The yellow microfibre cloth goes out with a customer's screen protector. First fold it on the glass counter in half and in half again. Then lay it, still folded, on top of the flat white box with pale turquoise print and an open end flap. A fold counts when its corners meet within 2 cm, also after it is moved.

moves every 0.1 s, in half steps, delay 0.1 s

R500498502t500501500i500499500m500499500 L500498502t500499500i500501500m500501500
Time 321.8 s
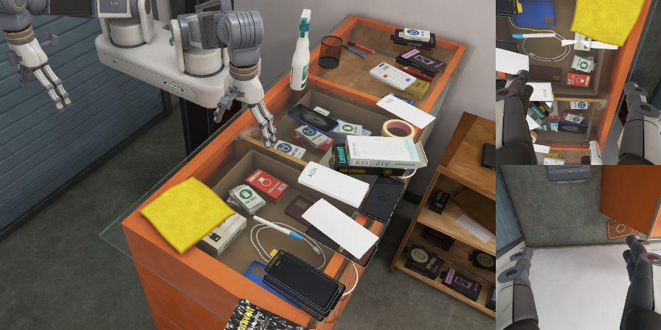C544 R371648471500600500583500444126t500425646i512574647m488574647e374598494 L497652441500600500417500555126t500575645i512426647m488426647e490601463

R510502504500490500500t500509500i500491500m500491500 L486504498498492500500t500491500i500509500m500509500
R528510506500476500500t500512500i500488500m500488500 L466512490496478500500t500488500i500512500m500512500
R538516506500468500500t500511499i500489499m500489499 L452518484498470500500t500489500i500511500m500511500
R540518506500464500500t500508499i500490499m500490499 L450520482502468500500t500492500i500511500m500511500
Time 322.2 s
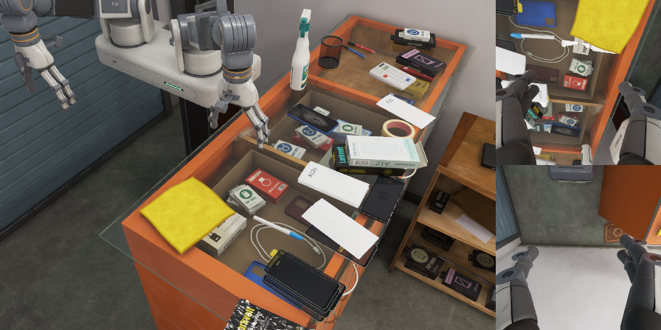C544 R375650471500600500589500454111t500435646i512563647m488563647e376599494 L493654439500600499411501546112t500565646i512436647m488436647e487602462

R540518506498464498500t500506500i500489500m500489500 L454520482502468500500t500494500i500511500m500511500
R542518506498464498500t500506500i500488500m500488500 L456522484500468502500t500494500i500511500m500511500
R542516508500464500500t500506500i500488500m500488500 L458522488500468502500t500494500i500511500m500511500
R542516508500464500500t500507500i500488500m500488500 L460522488500468500500t500493500i500509500m500509500
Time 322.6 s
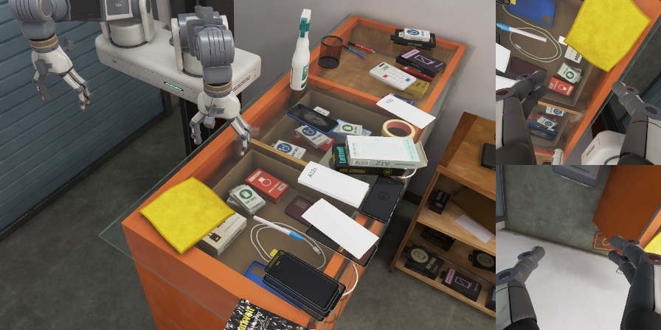C544 R382654472500600500597500476092t500443646i512552647m488552647e383603496 L484658435500600500404500527093t500558646i512448647m488448647e479606458

R540516506500464500500t500508500i500488500m500488500 L462522488500470500500t500492500i500504500m500504500
R540518506500466498500t500509500i500488500m500488500 L464522488500470500500t500492500i500503500m500503500
R540518506500466498500t500509500i500488500m500488500 L466522488498470500500t500499500i500504500m500504500
R542518506498464500500t500509500i500488500m500488500 L468522490498470502500t500486499i500515498m500515498
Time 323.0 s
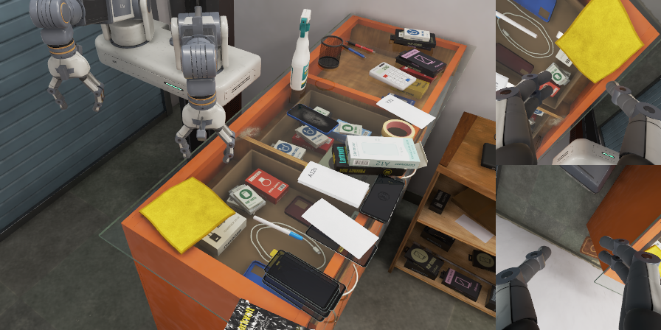C544 R392659473501600500600499506065t500453646i512535647m488535647e391606497 L475664432501600500400501501075t500548646i512456647m488456647e473611455

R542516506498464500500t500509500i500488500m500488500 L472522492500470502500t500497500i500501500m500501500
R542516508500464500500t500512500i500490500m500490500 L474524492500470500500i500499500m500499500
R540516508500464500500t500512500i500495500m500495500 L474524492500472500500t500503500i500493501m500493501
R540518506500464498500t500512500i500497500m500497500 L478524494500472500500i500496500m500496500
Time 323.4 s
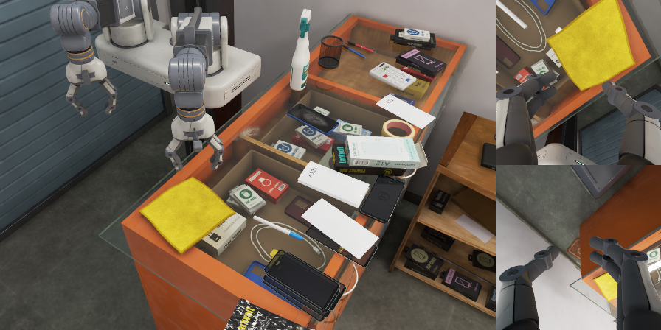C544 R402663474500600500595500532040t500466646i512522647m488522647e398610498 L469670429500600500402500478067t500544646i512460647m488460647e468615453

R540518506498466498500t500506500i500499500m500499500 L480524496498472500500
R540516506498466500500t500510497i500491497m500491497 L482524496498470500500
R540516506500464500500t500504500i500499500m500499500 L486524496500470500500
R542518506500464500500t500508498i500495499m500495499 L488526496500472500500
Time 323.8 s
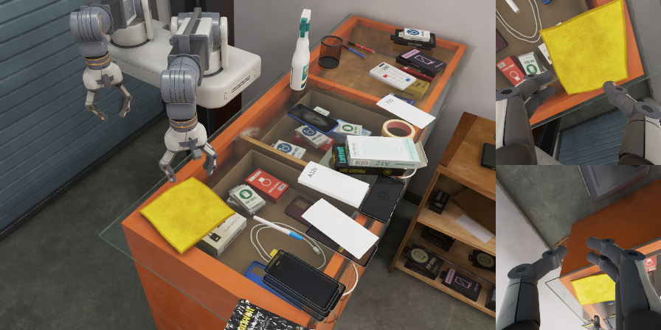C544 R409667475501600499585500553027t500475645i512519646m488519646e405614499 L465675428500600500408500460070t500544646i512457647m488457647e464620452

R540518506498464500500t500516494i500489496m500489496 L488526498500474500500
R540516508498466498500t500500501i500503501m500503501 L488526500500474502500
R540516508500466498500 L490526500500472502500
R542516506500464500500 L494528500500472500500
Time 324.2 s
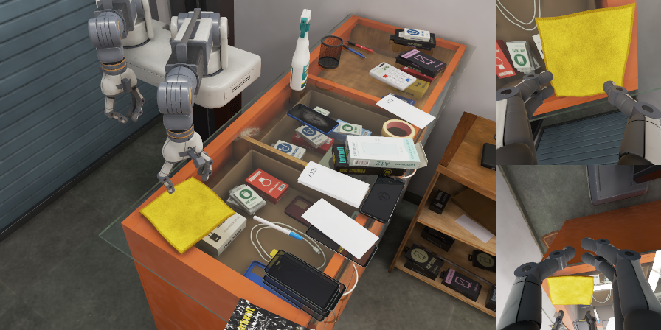C544 R419671476501600499565500576013t500485643i512514645m488514645e412617500 L463683427500600500420500440070t500544646i512457647m488457647e462625451

R530512504498474500500 L496520500500480500500
R514504504498488500500
hold
hold
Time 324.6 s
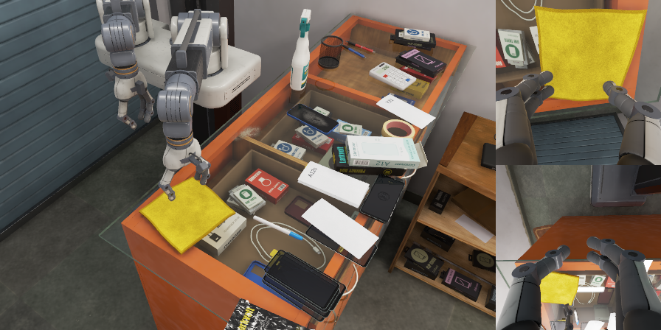C544 R425674476501600499553501585023t500480645i512520647m488520647e418620501 L462686426500600501427500431070t500544646i512457647m488457647e462629451

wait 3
R498494504 L500494504
hold
R498496504
hold
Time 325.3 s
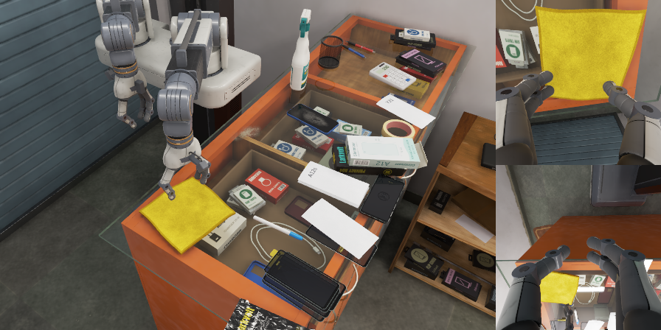C544 R425673476501600499553500585023t500479645i512520647m488520647e417619501 L462686426500600500427500431070t500544646i512457647m488457647e462629451

hold
L500522502
L504544502
L504546500
L502538500
